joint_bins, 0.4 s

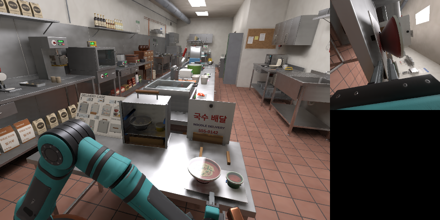R joints 101 28 103 90 89 -41, 133 -800 28, 98 -21 -1, 1 -1 100, 14. Base. Camera -412 -630 634, 93 5 -36, 6 -100 1

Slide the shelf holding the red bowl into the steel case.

118 129 127 135 121 128 32 128 128 128
